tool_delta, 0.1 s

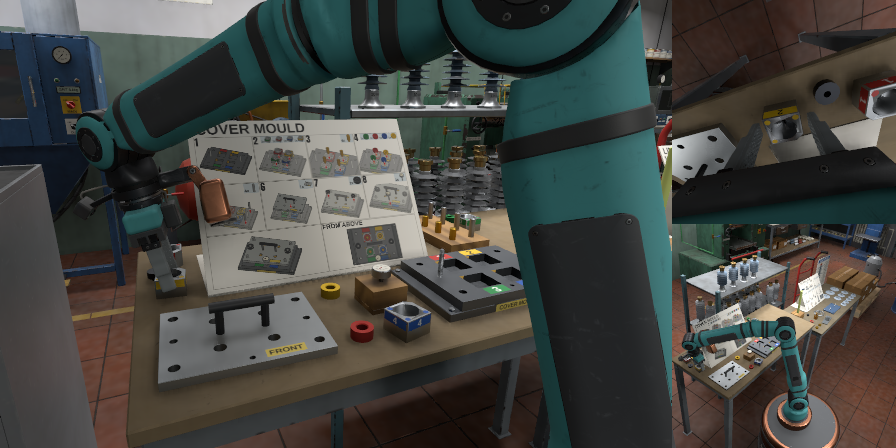R -268 282 624, 20 98 6, -30 0 95, 63. Base. Camera 315, 0 30 95, 100 -1 0

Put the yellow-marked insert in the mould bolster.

R500499499500500500475
